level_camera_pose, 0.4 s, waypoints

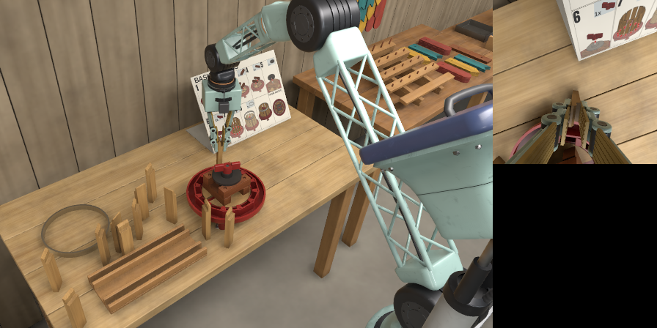R -36 969 1251, 0 100 0, 98 0 20, 15. Base. Camera 1096, 4 64 76, 100 -6 0
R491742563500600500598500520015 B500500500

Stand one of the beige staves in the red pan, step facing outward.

R491737563500600500598500519000
